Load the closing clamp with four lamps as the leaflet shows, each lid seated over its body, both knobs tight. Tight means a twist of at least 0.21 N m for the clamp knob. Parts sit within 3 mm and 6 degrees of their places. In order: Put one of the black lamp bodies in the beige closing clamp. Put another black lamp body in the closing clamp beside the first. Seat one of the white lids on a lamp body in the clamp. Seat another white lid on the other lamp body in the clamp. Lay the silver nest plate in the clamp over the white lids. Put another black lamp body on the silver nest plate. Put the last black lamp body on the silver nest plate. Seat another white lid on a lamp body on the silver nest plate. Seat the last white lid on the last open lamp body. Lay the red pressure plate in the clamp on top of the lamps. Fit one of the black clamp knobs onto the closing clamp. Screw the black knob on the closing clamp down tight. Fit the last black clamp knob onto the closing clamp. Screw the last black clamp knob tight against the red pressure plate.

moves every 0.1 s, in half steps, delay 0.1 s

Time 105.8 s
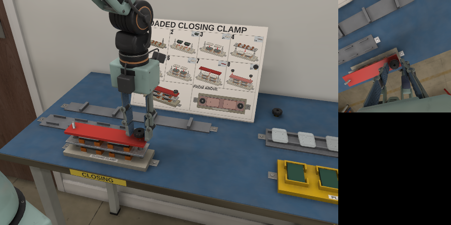C533 R478612402499600499592500460041e439483351

R499498502500418500500
R499498502500396500500
R500500500500388500500
R500500500500386500500
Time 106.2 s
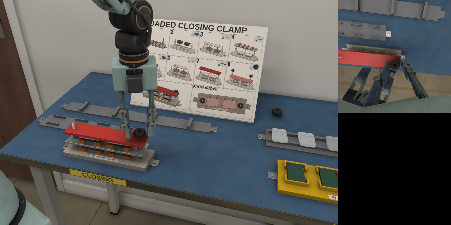C533 R478612403499600499598501521041e439483350

R500500500498386499500
R500500500499386498500
R500500500500386500500e510500486
R500500500500384500500
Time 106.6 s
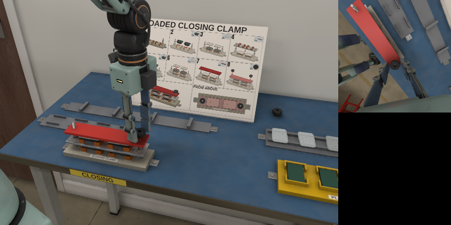C533 R478612403501600499546501589041e440483349

R500500500500384500500
R498500499498388499500
R500500500498388499500
R500500500500386500500e516502486
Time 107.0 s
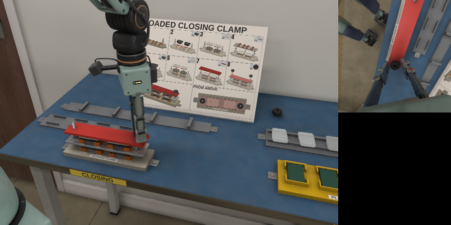C533 R478612403501600499461501592041e442484346

R500500500500386500500
R502500499498386499500
R500502500498386499500
R500500500500386500500e522506481
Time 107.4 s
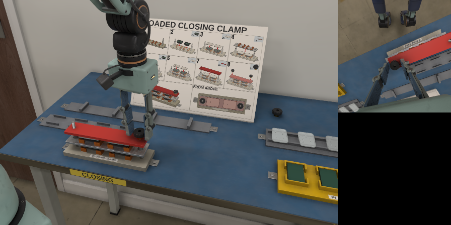C533 R478612403501600500404501529041e446484344

R500500500500388500500
R500500500500384500500
R500500500498386499500
R500500500498386499500e536516475
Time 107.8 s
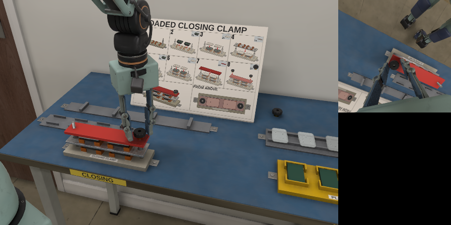C533 R478612403500600501416501446041e451486340

R500502500500386500500
R501502498500388500500
R500500500500384500500e550526468
R500500500498386499500
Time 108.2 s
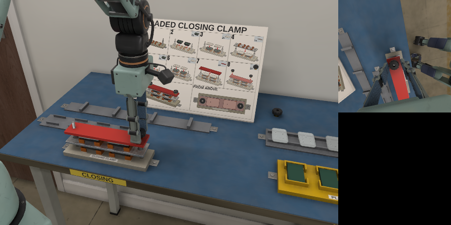C533 R478612403499600501488501401041e459489334

R501500498498388499500
R498500499500386500500
R500502500500386500500
R500502500500388500500
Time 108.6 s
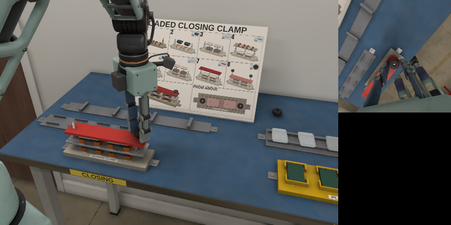C533 R478611403499600500568501427041e471497327

R500500500500388500500
R501500498498422499500
R500502500498466499500
hold
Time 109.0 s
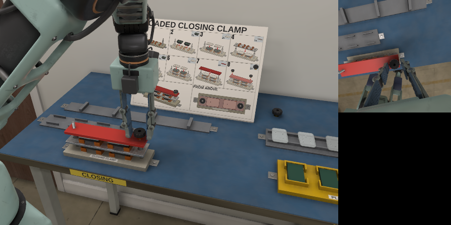C533 R478612403500600499599500485041e480506322

hold
R500500500500502500482
hold
hold
hold
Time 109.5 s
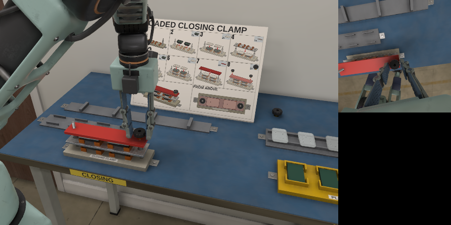C533 R478612403500600499599500486033e481506323

hold
R498500499502534501500e491490502
R498500499502582501500
R498500499500608500500
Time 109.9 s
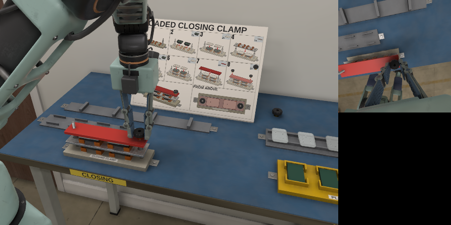C533 R478612403499600500597500476030e480505323

R500500500499612502500
R500500500500612500500
R500498500500616500500
R502498499500616500500
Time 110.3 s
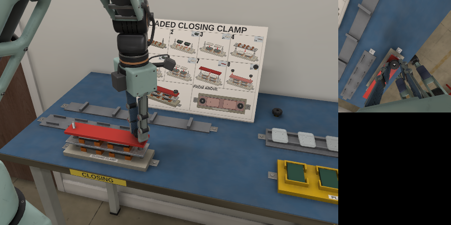C533 R478612403499600500547501412030e469495328

R502498499500614500500
R502498499501614498500
R501498496501614498500
R501498496501614498500
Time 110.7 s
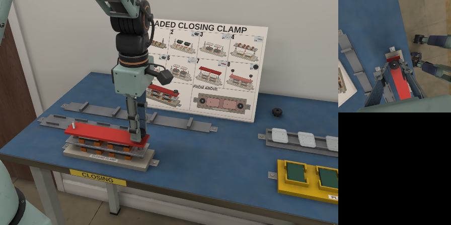C533 R478612403499600501462500408030e458489335

R501498496501614498500
R501498496500614500500e468490516
R500498494500616500500
R500498494500616500500
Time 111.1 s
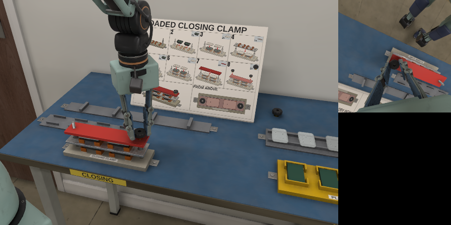C533 R478612404500600501405500470030e450486341

R500498494500614500500
R497498495500616500500
R497498495499616502500
R495498495499612502500
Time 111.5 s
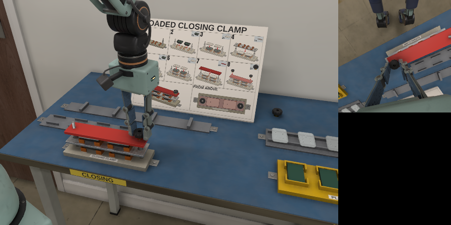C533 R478612403501600501416501554030e445484344

R495498495499612502500
R495498496499614502500e496498507
R495498496501614502500
R494498498501612502500
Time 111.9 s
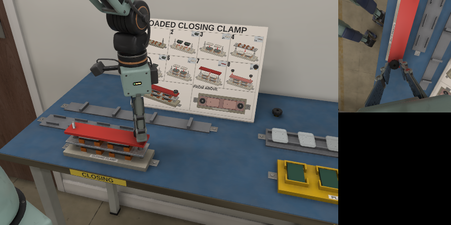C533 R479612403502600499488501599030e443484347

R494498498501614502500
R494498498501614502500
R494498500501614502500
R496498501502614501500
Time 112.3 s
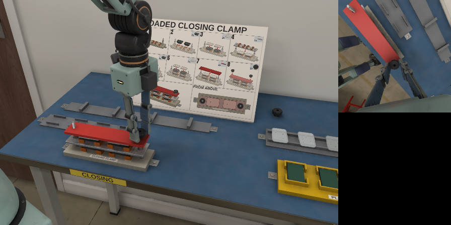C533 R479612403500600498568501574030e441484349

R496498501502614501500
R495498503502614501500
R497498503502612501500
R497496503502580501500
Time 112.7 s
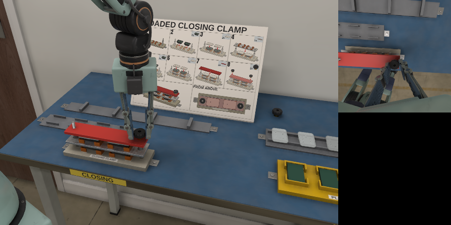C533 R478612402499600499600501495030e439484351

R498496501502534501500
hold
hold
R499496502500500500511
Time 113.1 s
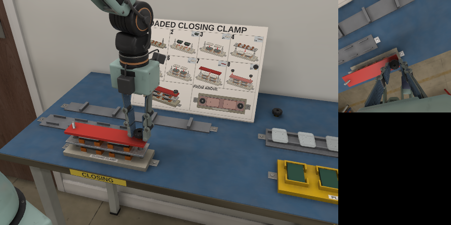C533 R478612402499600499592500460030e438483352

hold
R499496502502498501500
hold
R498502499500484500500
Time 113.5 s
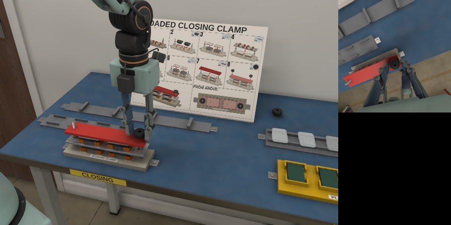C533 R478612403499600500592501460041e438483351

R498502499500442500500e510502493
R500502500498404499500
R502500499498390499500
R500500500500388500500
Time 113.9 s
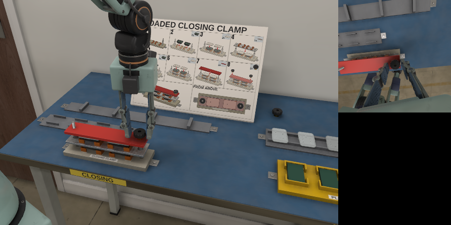C533 R478612403499600499600501499041e439484350

R501500498500386500500
R500500500500386500500
R499500502500386500500
R500500500498386499500e511500489
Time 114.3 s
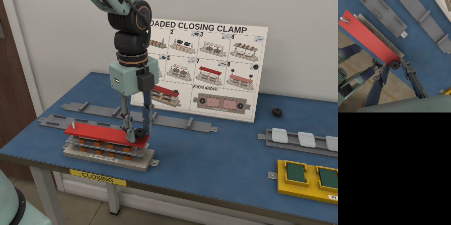C533 R478612403500600499565501576041e441484349

R501500498498386499500
R500500500500386500500
R500500500500388500500
R500500500500386500500
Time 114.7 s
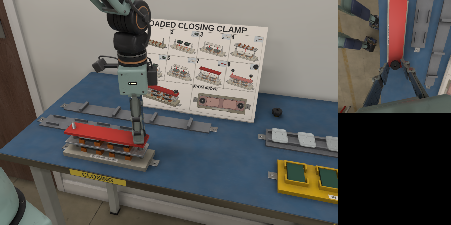C533 R478612403501600499484501599041e443484347

R500500500500388500500e516502486
R500500500498386499500
R501500498498388499500
R500500500500386500500
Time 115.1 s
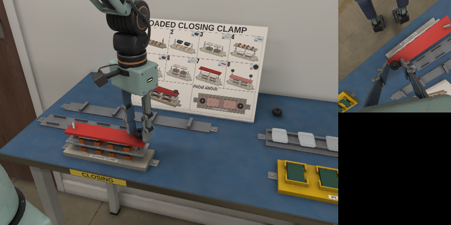C533 R478612403501600500415501553041e446484344

R500500500500384500500e522506481
R502500501500386500500
R502502501500386500500
R500502500500388500500e532512476
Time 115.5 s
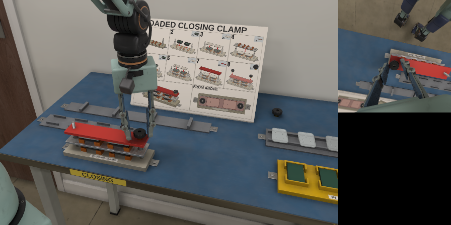C533 R478612403500600501405500468041e450485340

R498500499498386499500
R500500500501388498500
R500500500500386500500e546522469
R501500498498386499500
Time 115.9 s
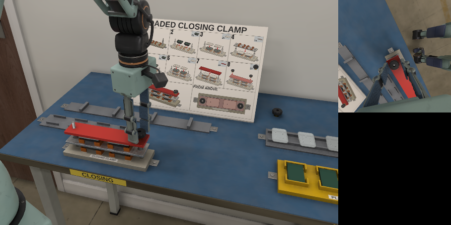C533 R478612403500600501462501407041e457488335

R502500501500388500500
R498502499500388500500
R501502498500388500500e556542470
R500500500498388499500
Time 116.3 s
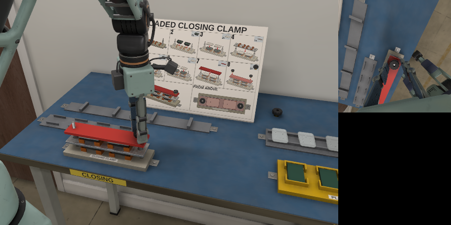C533 R478612403499600500547501412041e468495329

R500500500498386499500
R498502499500400500500
R500502500500444500500
R500500500
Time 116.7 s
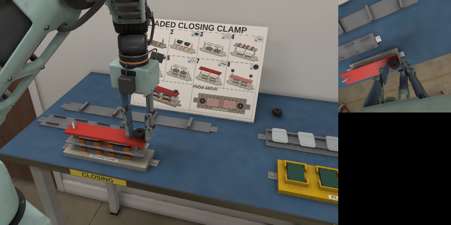C533 R478612403499600499594500466041e480505323

hold
hold
R500500500499500502482
hold
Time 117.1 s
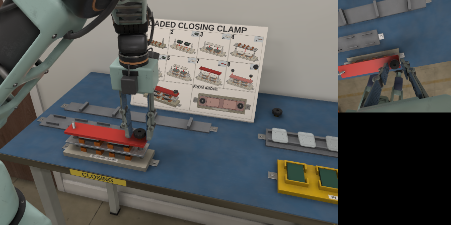C533 R478612403500600499598500481041e480505323

R500500500500500500500
hold
hold
hold
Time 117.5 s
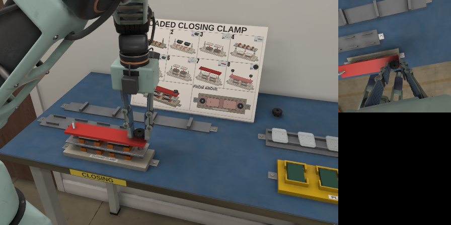C533 R478612403499600499598501481031e481506323

R498500499500514500500
R498500499500558500500
R498500499500598500500
R498500499500614500500
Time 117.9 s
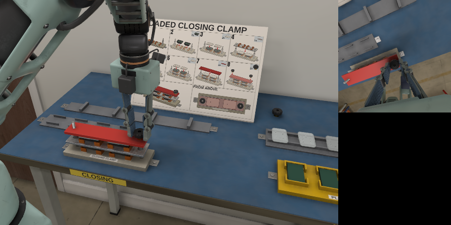C533 R478612403499600499593501463031e478503324

R500500500500614500500
R500500500500614500500
R501500498501616498500
R501500498501616498500e448468529
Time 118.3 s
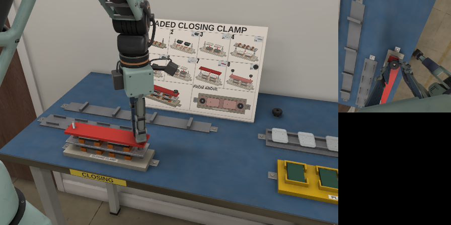C533 R478612403498600501521501402031e467494330

R501500498500614500500
R501500498500614500500
R501500496500614500500
R501500496500616500500
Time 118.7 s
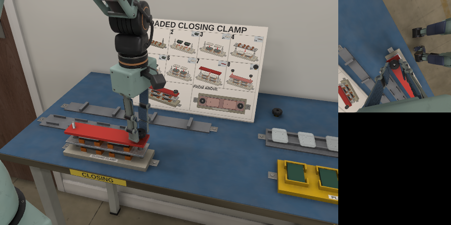C533 R478612403500600502439501421031e456488336

R501498496500614500500
R499498496498614499500
R499498496499616502500
R499498496499614502500
